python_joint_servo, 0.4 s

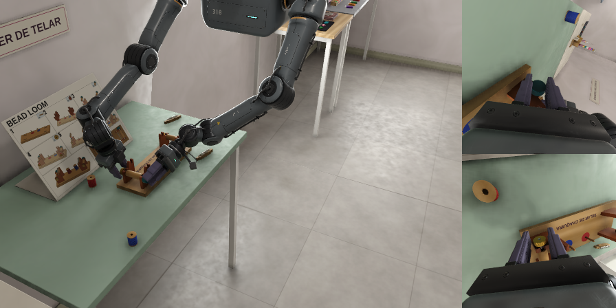R joints 42 4 6 30 -60 -95 -36, 519 -239 60, -35 0 -94, -94 0 35, 36. L joints 39 1 -108 60 35 -41 -13, 515 -121 58, 83 -30 -47, 49 0 87, 29. Torso joints 701. Base. Camera 1431 608 952, -75 -34 -57, -43 90 1
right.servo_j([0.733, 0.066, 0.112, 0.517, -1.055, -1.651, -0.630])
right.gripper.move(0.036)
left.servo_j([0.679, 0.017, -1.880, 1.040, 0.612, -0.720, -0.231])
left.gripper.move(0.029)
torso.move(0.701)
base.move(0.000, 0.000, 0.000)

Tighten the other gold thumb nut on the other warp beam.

right.servo_j([0.405, 0.158, -0.041, 1.142, -1.222, -1.410, -0.373])
left.servo_j([0.679, 0.016, -1.880, 1.040, 0.612, -0.721, -0.231])
left.gripper.move(0.019)
